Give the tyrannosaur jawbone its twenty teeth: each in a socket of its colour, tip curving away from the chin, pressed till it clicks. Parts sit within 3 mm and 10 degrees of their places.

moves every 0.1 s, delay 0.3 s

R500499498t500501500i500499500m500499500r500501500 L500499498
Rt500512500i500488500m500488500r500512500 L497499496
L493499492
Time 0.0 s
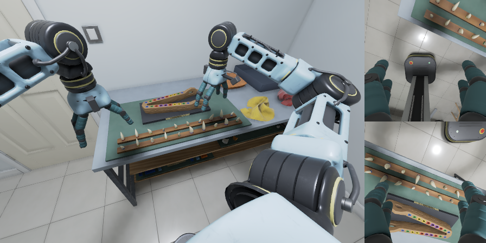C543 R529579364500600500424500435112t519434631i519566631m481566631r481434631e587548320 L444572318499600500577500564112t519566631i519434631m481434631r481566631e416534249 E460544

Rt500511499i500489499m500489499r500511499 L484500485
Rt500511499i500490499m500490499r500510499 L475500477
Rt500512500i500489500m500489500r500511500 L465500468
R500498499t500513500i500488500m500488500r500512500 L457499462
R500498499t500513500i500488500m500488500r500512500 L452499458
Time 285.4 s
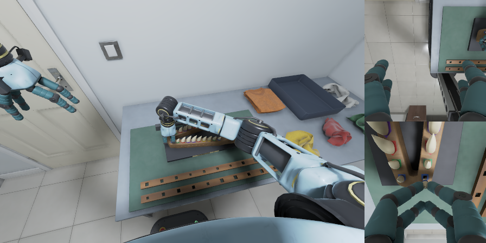C552 R482647337493600499522500402003t519491631i519510631m481505630r481494630e555589304 L405570317500600500598500520112t519566631i519434631m481434631r481566631e379538248 E488552

R503501501498506499500
R503501501498506499500
R502502500
R501505500
R501508499
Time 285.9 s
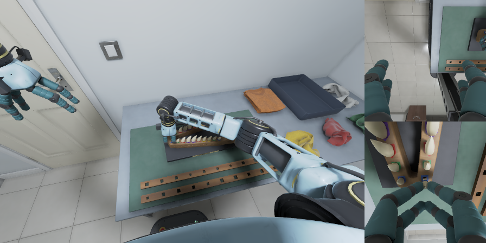C552 R483647337494600498518499402003t519491631i519510631m481505630r481494630e555589304 L405570317500600500598500520112t519566631i519434631m481434631r481566631e379538248 E488552

R502507499
hold
hold
hold
R501503499t500514494i500479490m500483491r500517491
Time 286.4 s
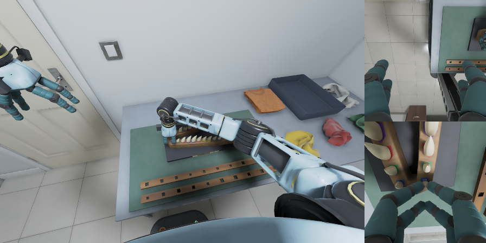C552 R483650338494600497516498401003t519491631i519510631m481505630r481494630e554590303 L405570317500600500598500520112t519566631i519434631m481434631r481566631e379538248 E488552

R501507499t500520489i500470482m500474483r500526483
R501511499t500522487i500467479m500471480r500529480
R501512499t500522487i500467478
R502514499
R502516499
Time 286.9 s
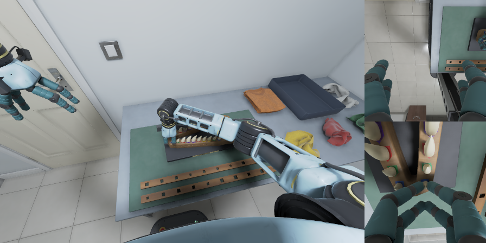C552 R483651338494600497516498401002t518492631i519509631m481504630r481494630e554590303 L405570317500600500598500520112t519566631i519434631m481434631r481566631e379538248 E488552

R502516499
R502513499
R502505499
R502498499
R502496499
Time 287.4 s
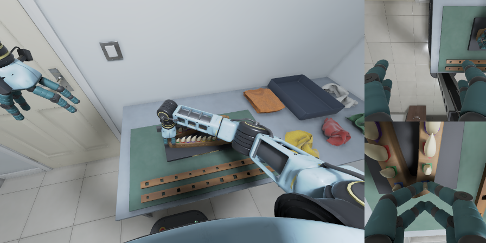C551 R483653339495600498516499401002t518491630i519509630m481504630r481494630e552590304 L405570317500600500598500520112t519566631i519434631m481434631r481566631e379539250 E488552

hold
R502497498
hold
hold
hold
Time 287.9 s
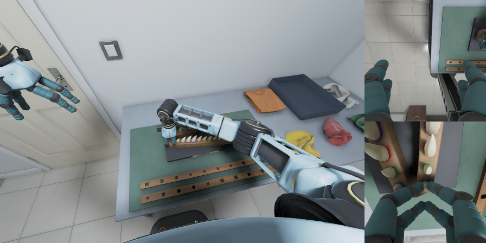C552 R483652338495600497516498401002t518492630i519510630m481504630r481494630e554590303 L405570317500600500598500520112t519566631i519434631m481434631r481566631e379538248 E488552

R501499499
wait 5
Rm500472480r500528480
Rm500473480r500527480
Rt500516492i500476487m500481487r500519487
Rt500505498i500493497m500496497r500504497
R502499499t500499500i500501500m500505500r500495500
Rt500497500i500503500m500507501r500493501
Rt500497500i500503500
hold
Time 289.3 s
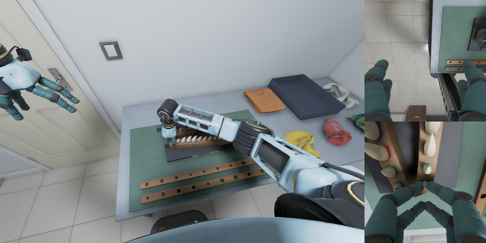C552 R483652338494600497516498401003t518491630i519510631m481505629r481494629e554590303 L405570317500600500598500520112t519566631i519434631m481434631r481566631e379538248 E488552

R503497499t500493500i500507500m500510501r500491501
R510486497t500486501i500514500m500518501r500484501
R522473495t500487501i500513500r500485501
R542460492t500491500i500510500
R562456488
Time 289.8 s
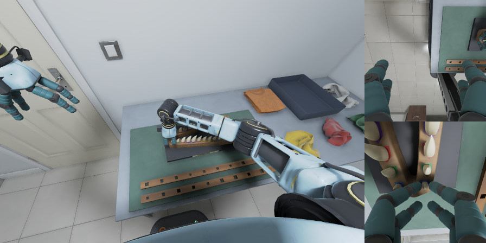C552 R483652338494600497516498401010t518487630i519513631m481511630r481487630e554590303 L405570317500600500598500520112t519566631i519434631m481434631r481566631e379538248 E488552

R577465485500500500500
R586479483500500500500
R589491482m500499500r500501500
R590497482m500499500
R590499482
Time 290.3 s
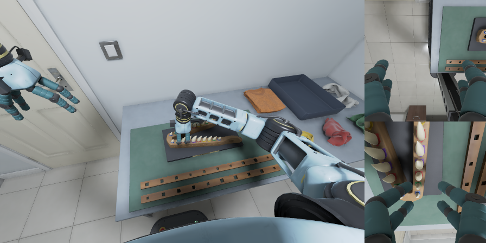C552 R498638335494600498516499401039t518472631i519528631m481529631r481472631e575587302 L405570317500600500598500520112t519566631i519434631m481434631r481566631e379538248 E488552

R590500482
R590500481500499500500
R589500481
R584499483
R575498485
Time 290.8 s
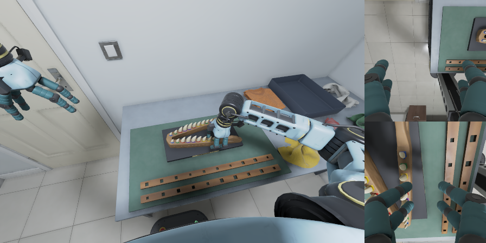C552 R536635328493600499516500401040t518472631i519528631m481528631r481472631e608576285 L405570317500600500598500520112t519566631i519434631m481434631r481566631e378538249 E488552

R557498488500500499500
R538499492
R520499496
R508500498
hold
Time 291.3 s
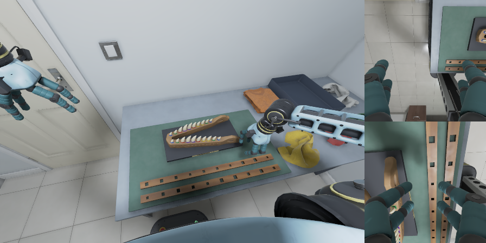C552 R574635320492600499516500401040t518472631i519528631m481528631r481472631e622550266 L404570317499600500598501520112t519566631i519434631m481434631r481566631e378538249 E488552

hold
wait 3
R498500498
hold
hold
hold
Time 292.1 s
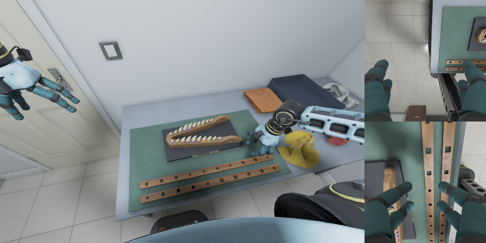C552 R579635319493600499516500401040t518472631i519528631m481528631r481472631e623547263 L405570317499600500598501520112t519566631i519434631m481434631r481566631e378538249 E488552

hold
hold
hold
hold
hold
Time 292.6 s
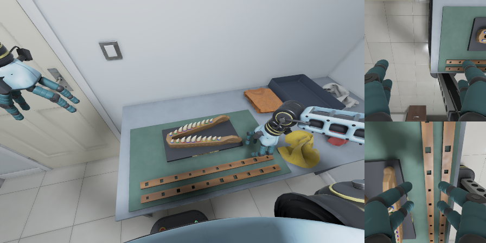C552 R579635319493600499516500401040t518472631i519528631m481528631r481472631e623547263 L405570317499600500598501520112t519566631i519434631m481434631r481566631e378538249 E488552

hold
hold
hold
hold
hold
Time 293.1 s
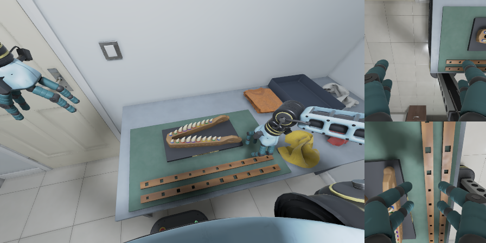C552 R579635319493600499516500401040t518472631i519528631m481528631r481472631e623547264 L405570317499600500598501520112t519566631i519434631m481434631r481566631e378538249 E488552

done
